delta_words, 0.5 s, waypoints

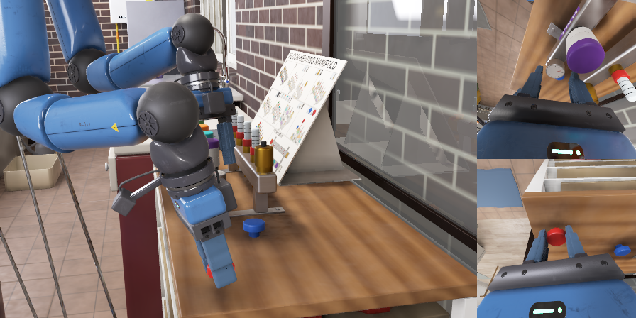R -34 326 681, 24 97 9, -34 0 94, 36. L -50 245 946, 14 96 -23, 85 0 53, 52. Base. Camera 1261, -1 25 97, 100 2 0

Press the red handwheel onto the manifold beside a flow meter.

R right 1 up 50 away 93 tipaway 0 close 10 L left 5 up 56 away 73 ccw 11 B500500500
